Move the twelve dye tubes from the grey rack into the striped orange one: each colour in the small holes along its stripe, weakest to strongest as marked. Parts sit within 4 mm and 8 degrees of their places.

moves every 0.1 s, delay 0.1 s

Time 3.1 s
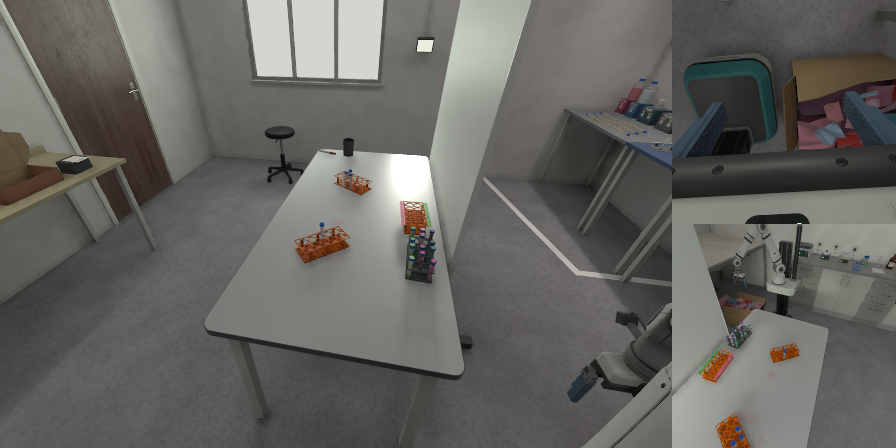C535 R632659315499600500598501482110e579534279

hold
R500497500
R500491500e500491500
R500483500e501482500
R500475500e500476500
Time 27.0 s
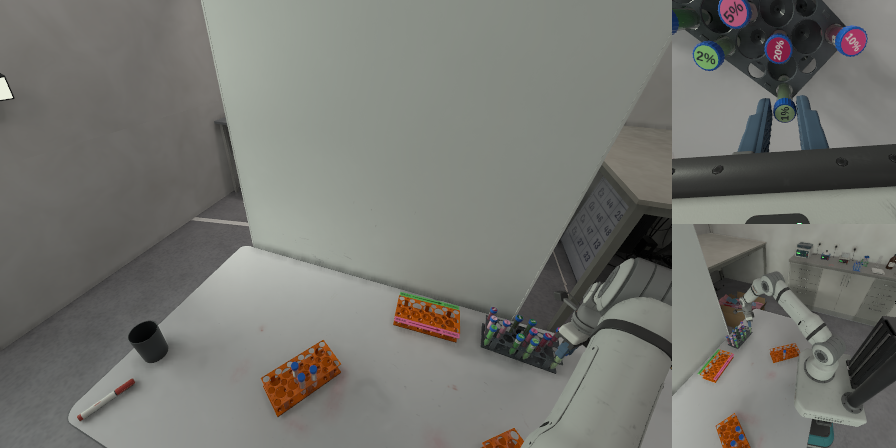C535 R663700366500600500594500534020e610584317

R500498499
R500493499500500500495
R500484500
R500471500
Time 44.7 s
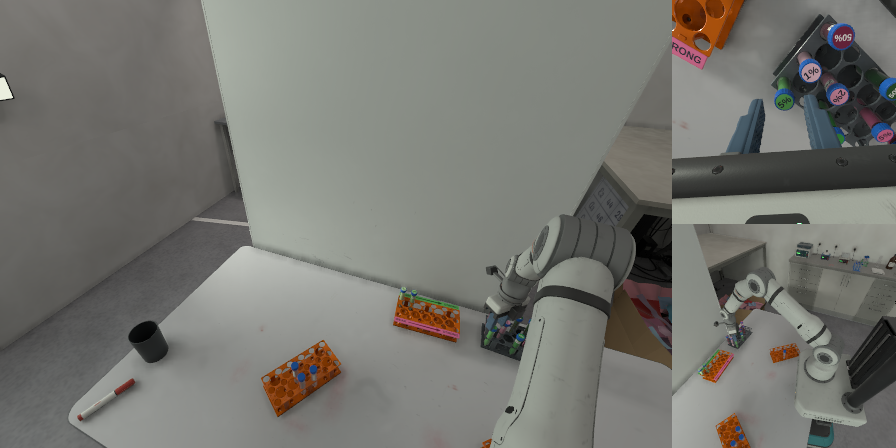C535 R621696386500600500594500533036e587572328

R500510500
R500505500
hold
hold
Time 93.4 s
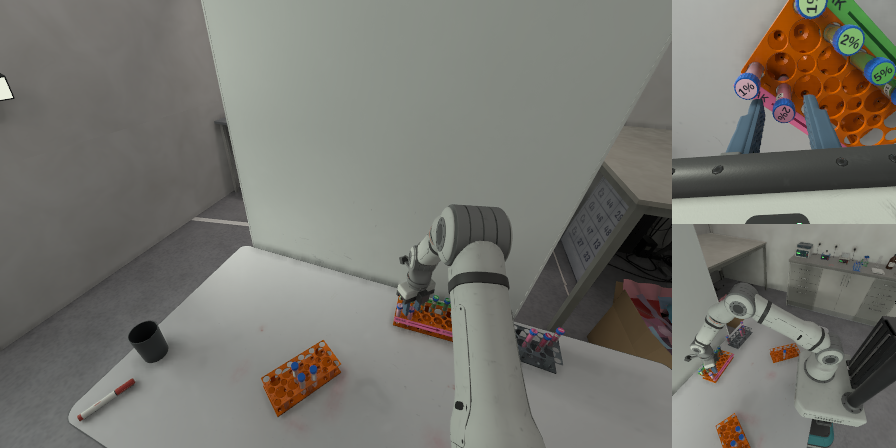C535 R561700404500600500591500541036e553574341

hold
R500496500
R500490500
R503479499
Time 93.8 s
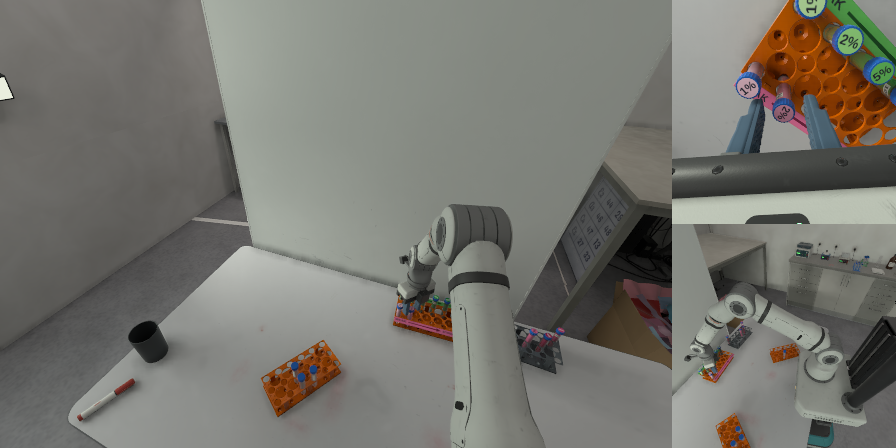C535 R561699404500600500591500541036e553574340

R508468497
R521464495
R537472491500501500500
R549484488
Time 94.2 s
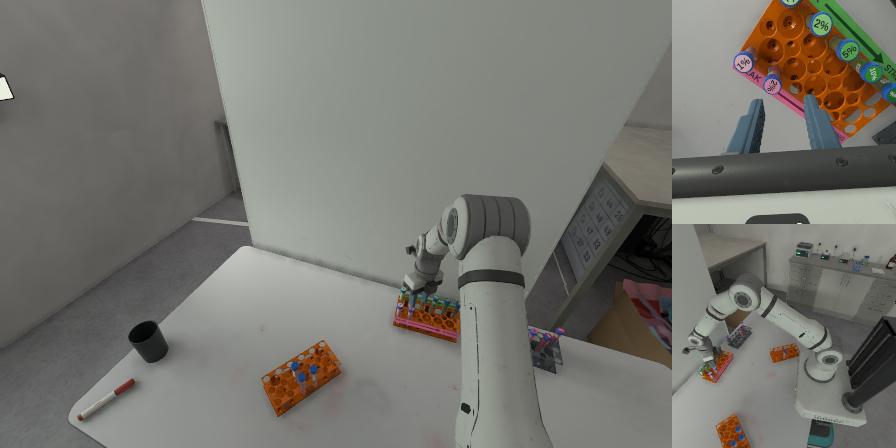C535 R567687402500600500591500541036e555567336

R555493487500502500500
R555497487
R555499487500501500500
R556500486500501500500
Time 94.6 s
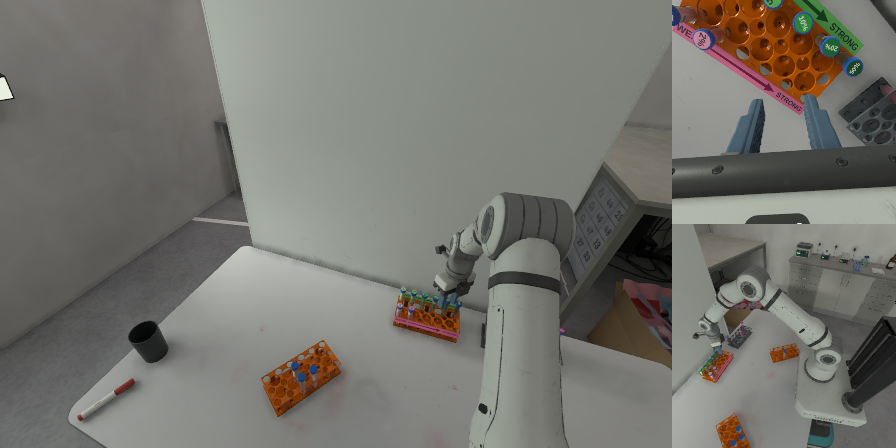C535 R588685397500600500592500539036e566564332

R556500486
R556500486500502499500
R555500487
R555501486
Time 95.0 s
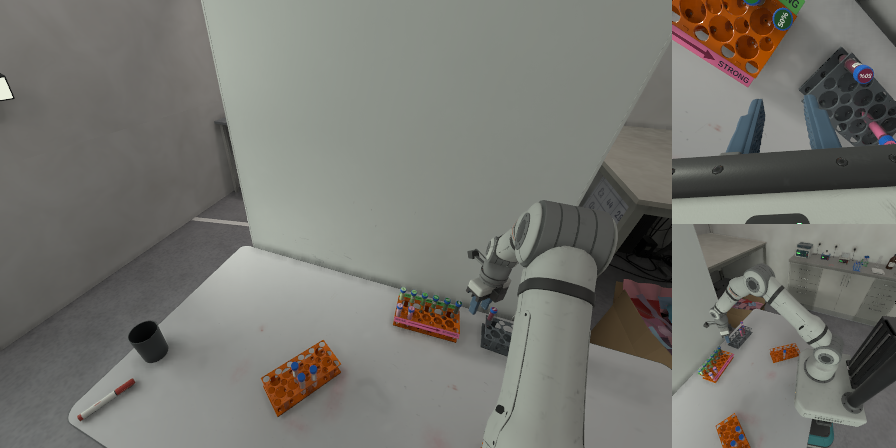C535 R610685392500600500593500537036e578566328

R555500487500501500500
R555500486500502500500
R555501487
R552505487500501499500
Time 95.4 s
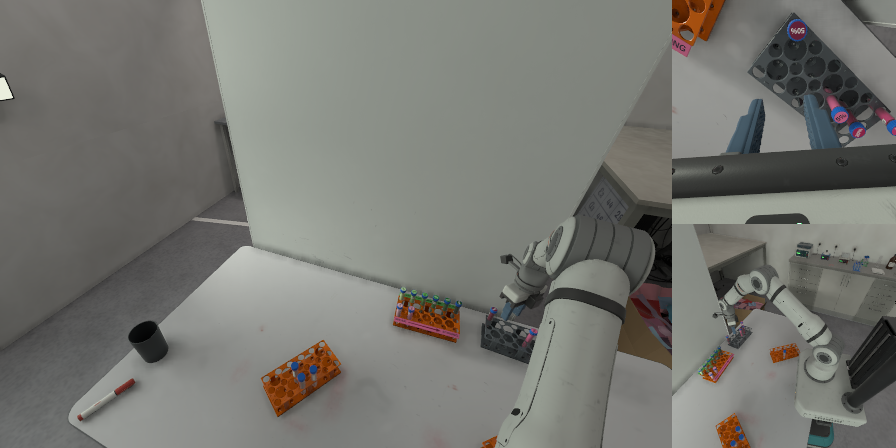C535 R632685387499600500593501536036e589570325

R546511489500501499500
R533515492
R519516496500501500500
R507512498
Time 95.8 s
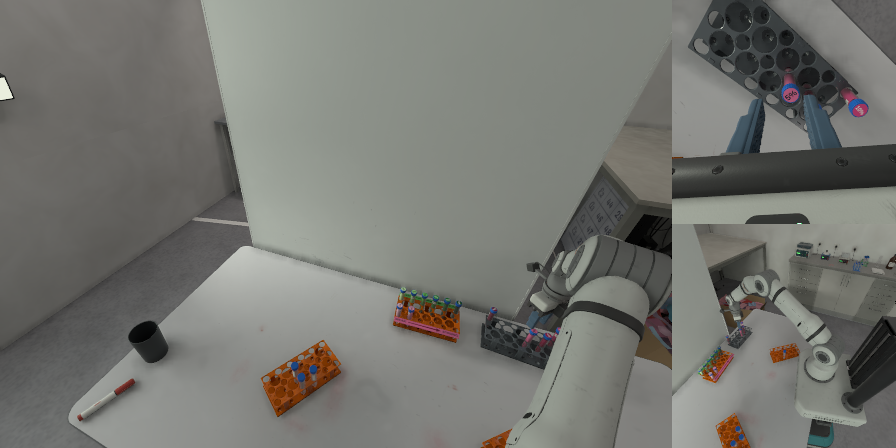C535 R649689383500600500594500535036e599578323

R502506499
hold
R500500500
hold
R500501500
R500505500
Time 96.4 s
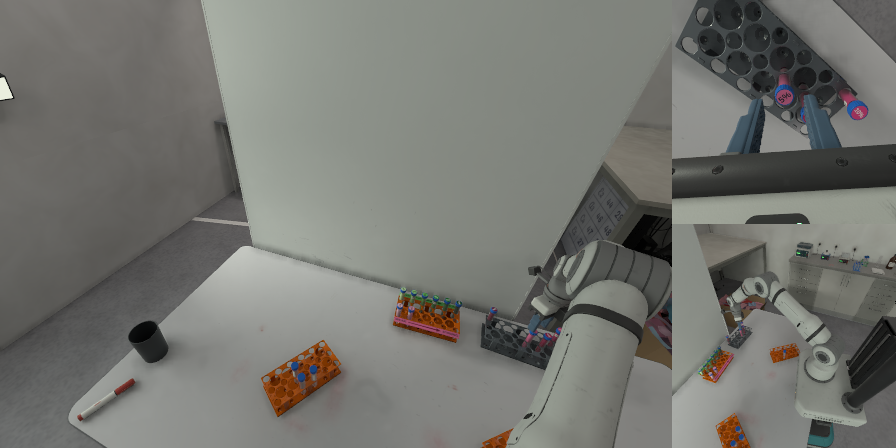C535 R650692382500600500594500534036e601581323

R500511500
R501516500
R500518500
R500514500
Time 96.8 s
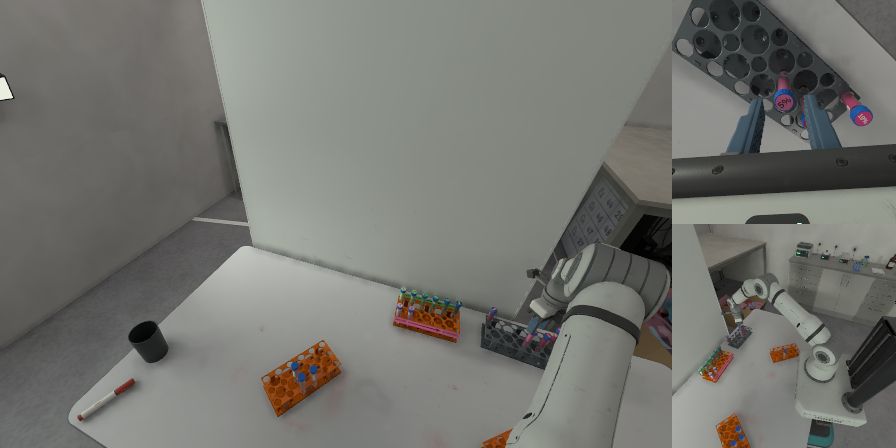C535 R650696383500600500594500534036e602583324

R500510500
R500505500
hold
hold
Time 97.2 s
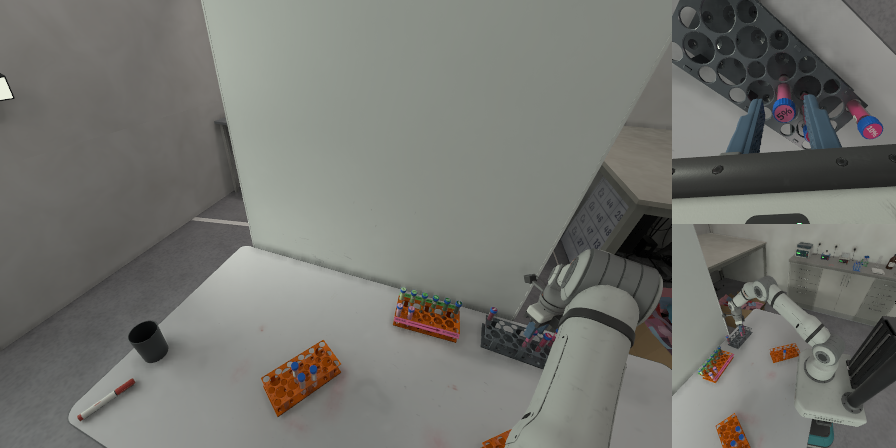C535 R650700383500600500594500534036e603586325

hold
hold
R500499500500500500479
hold
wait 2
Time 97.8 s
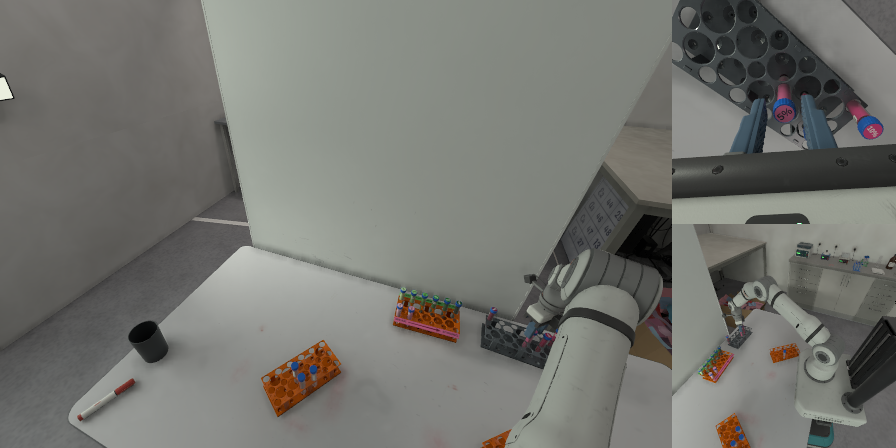C535 R650700383500600500594500534027e603586325

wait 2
R500499500500500500495
R500494500
R500485500
R500471499
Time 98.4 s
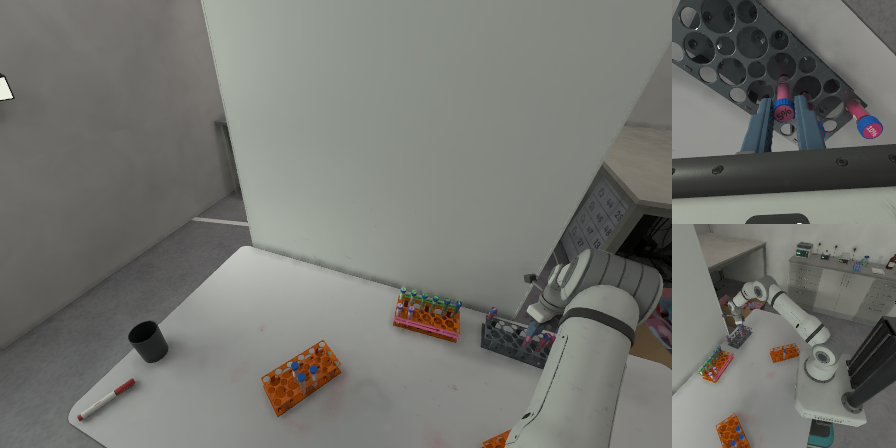C535 R650700383500600500594500534019e602586325

R500460499
R498449500
R492446502
R477451506
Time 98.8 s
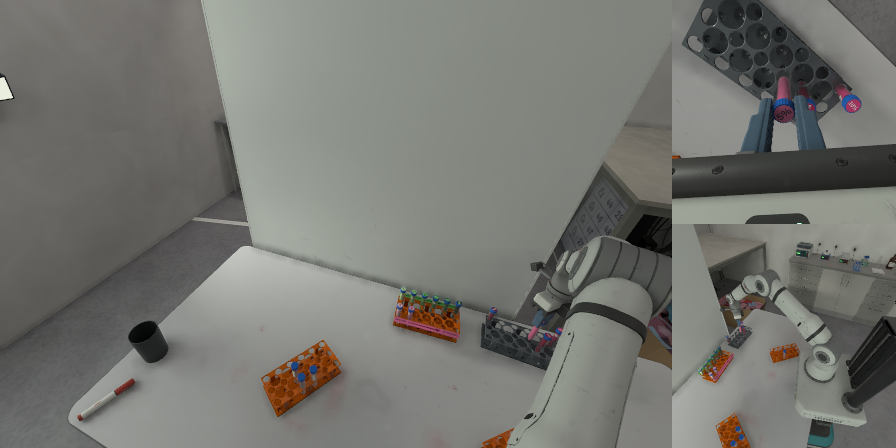C535 R650685383500600500594500534019e600577322

R462462509499499500500
R449477511
R444489513500498500500
R442497513
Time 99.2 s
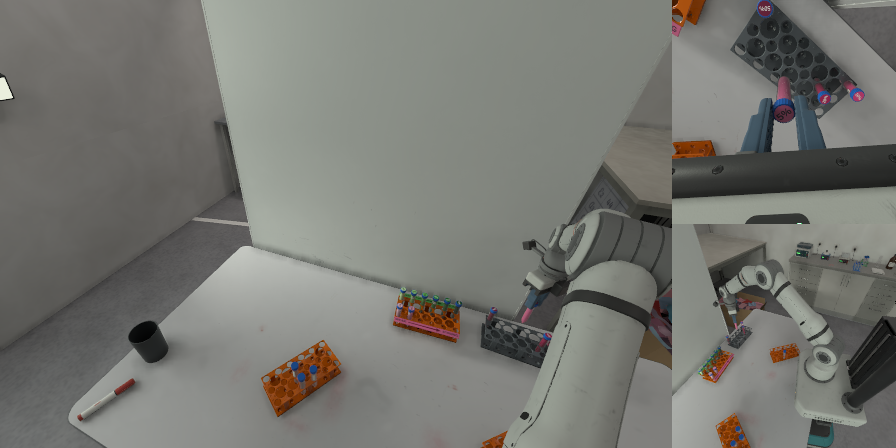C535 R637669386500600500594500535019e590565320

R441499513500498501500
R441499513
R441500514
R441499514500499500500
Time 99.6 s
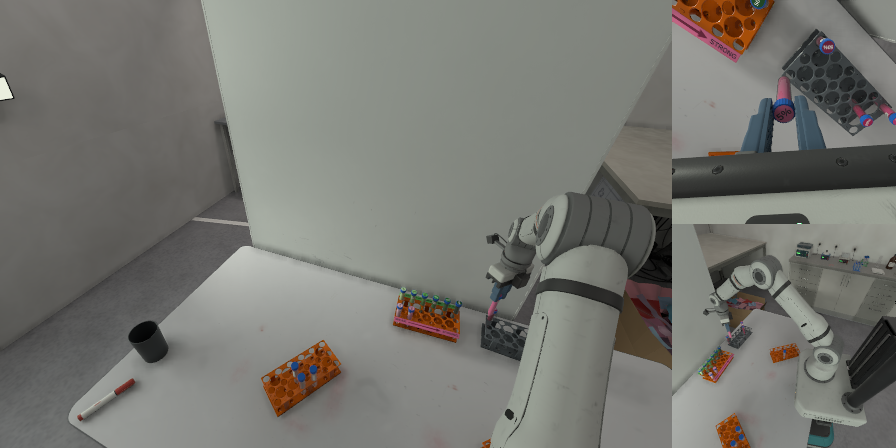C535 R613668391500600500593500537019e578559322

R441500513500498500500
R441500513
R443501513500498501500
R447506512
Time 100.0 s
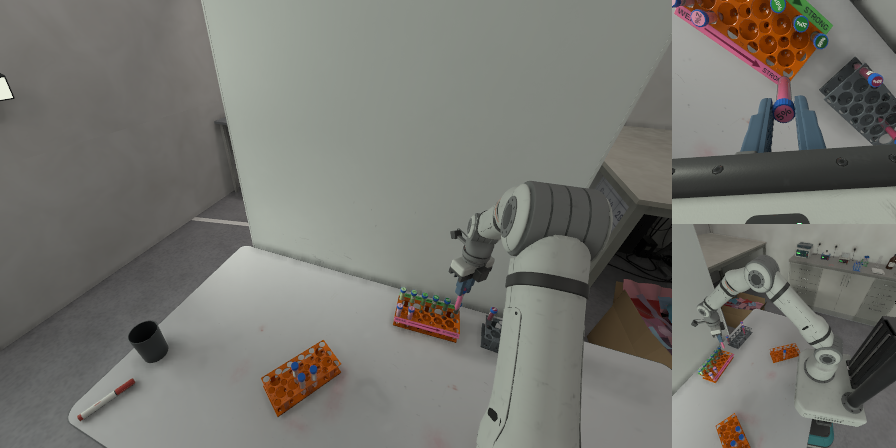C535 R590668396501600500592500539019e566556325

R454511511
R469514507500499500500
R484514504
R495509501
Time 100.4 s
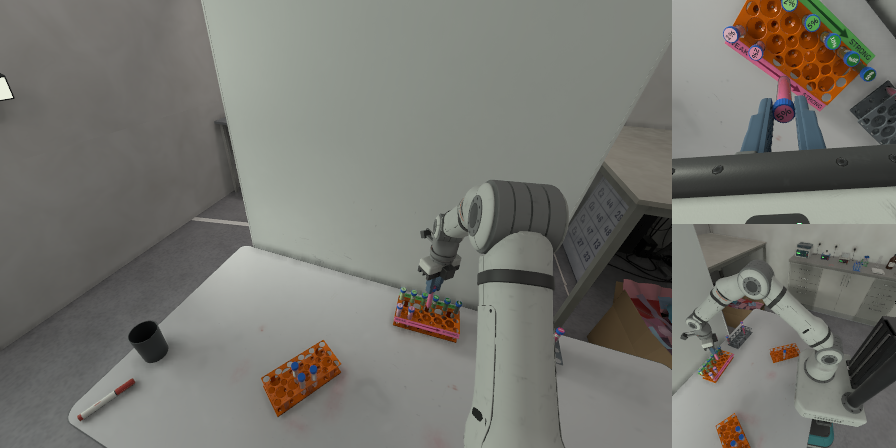C535 R571672400500600499591500540019e557557328

hold
hold
hold
hold
hold
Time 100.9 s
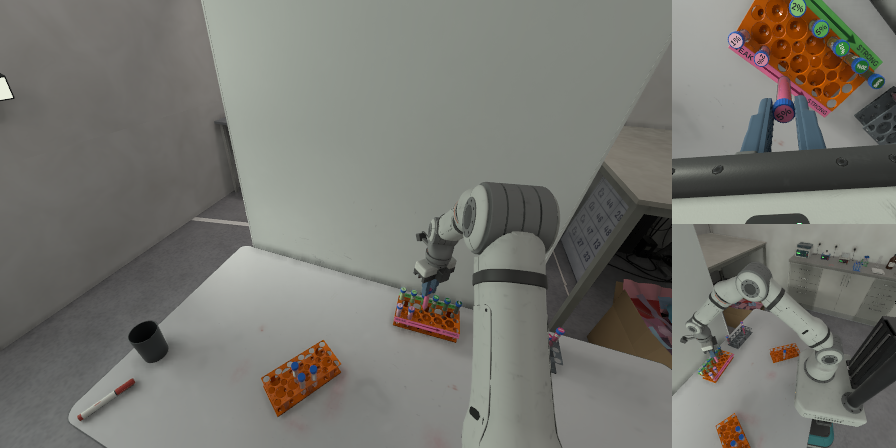C535 R570674401500600499591500541019e557558329

R500508500
R500517500
R500529500
R500534500
R500537499501500500500
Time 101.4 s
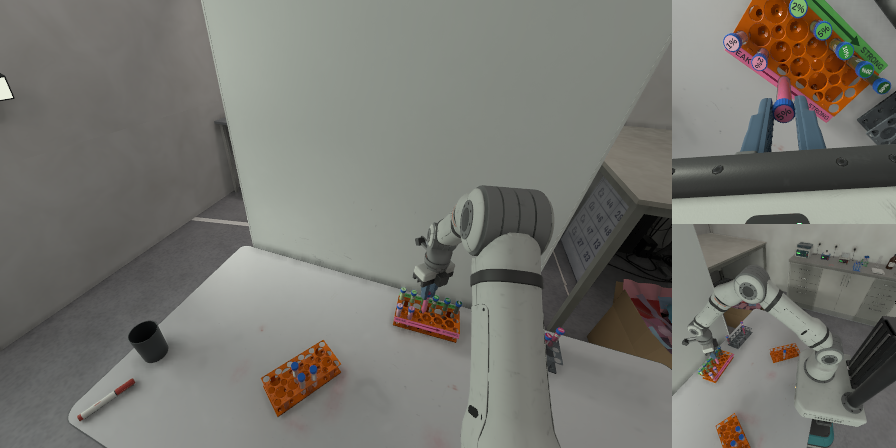C535 R570680401500600499591500541019e557561332

R500535499
R500531499
R500525500
R500518500
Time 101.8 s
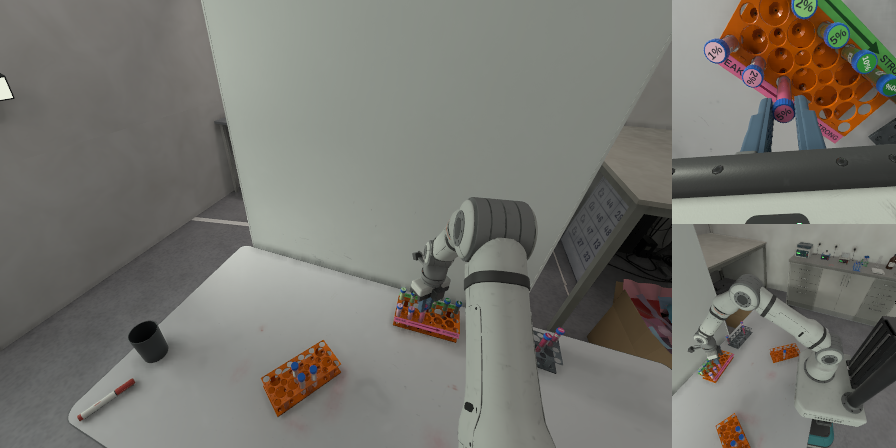C535 R570695401500600500591500541019e558569337

R500512500
hold
hold
hold
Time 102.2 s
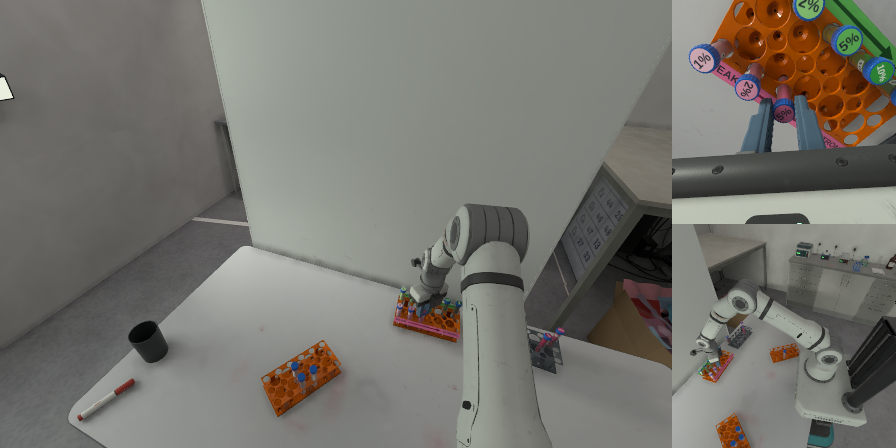C535 R570700401500600500591500541019e559573339

hold
hold
hold
hold
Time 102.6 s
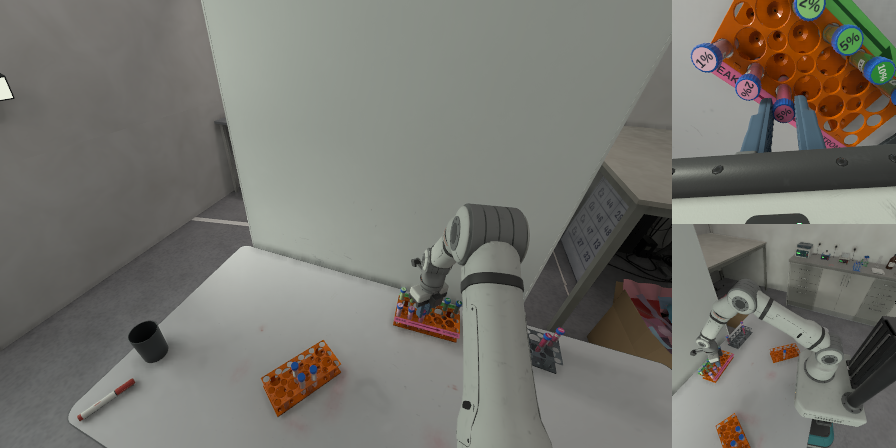C535 R570700401500600500591500541019e559573339

R500500500500500500517
hold
hold
hold
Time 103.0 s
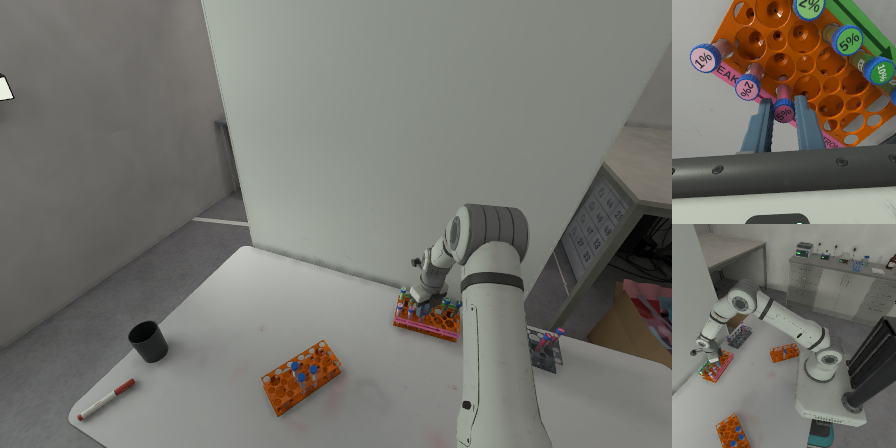C535 R570700401500600500591500541024e559573339

hold
hold
hold
R500495500
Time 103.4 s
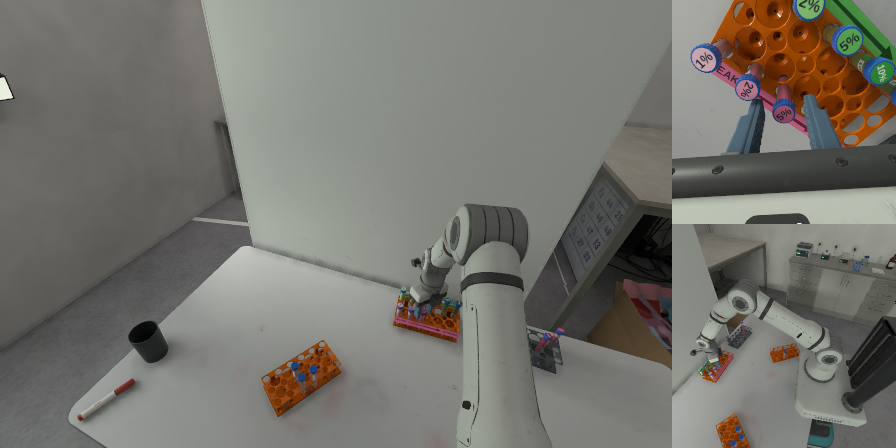C535 R570700401500600500591500541036e559573339

R500488500
R504476499
R509466498
R524466495
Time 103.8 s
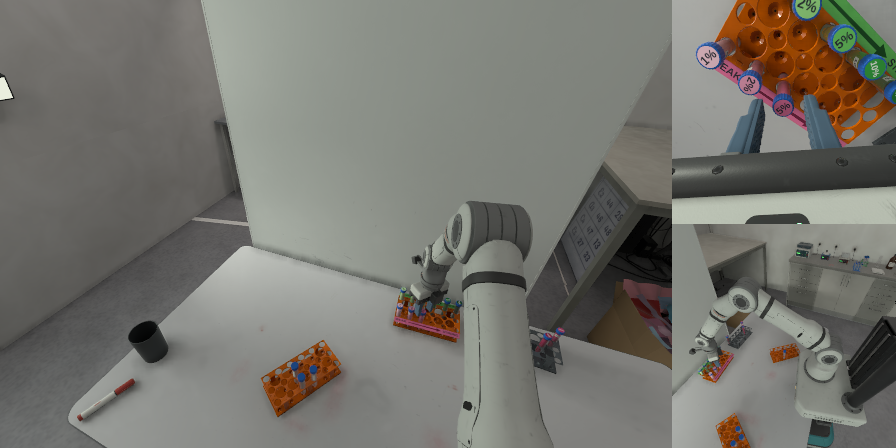C535 R570696401500600500591500541036e559570337

R540474493499501500500
R552486491
R555494490500501500500
R555498490500501500500
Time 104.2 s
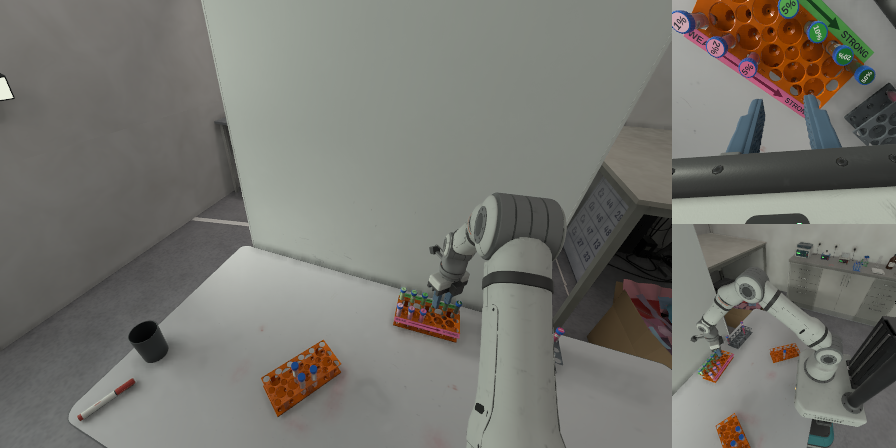C535 R584685398500600500592500540036e565565332

R556500489
R557500490500502500500
R556501490
R556499490
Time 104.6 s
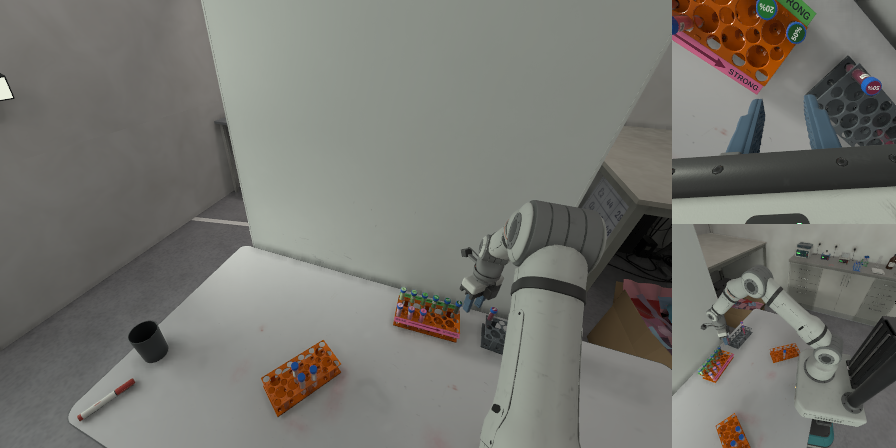C535 R607685394499600500592501539036e577567329

R556500490500501499500
R556500490
R556500490500501499500
R556500490500501500500
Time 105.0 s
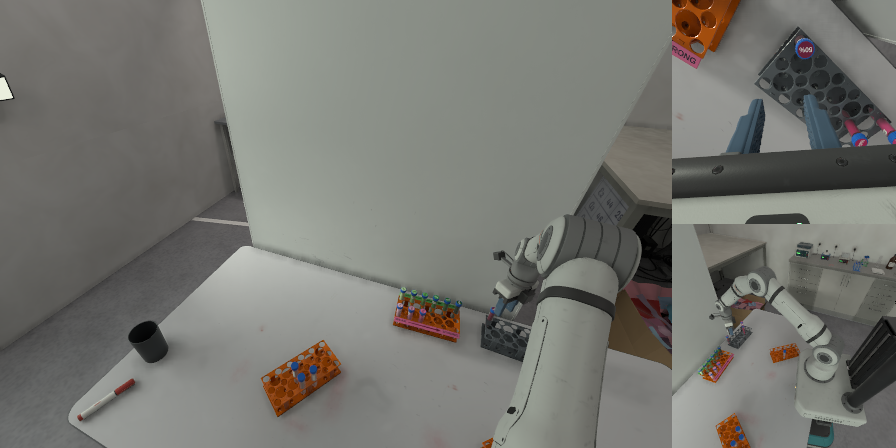C535 R629685390500600500593500537036e589572327

R556500490500502500500
R556501490
R555502490500501499500
R551506490500501499500
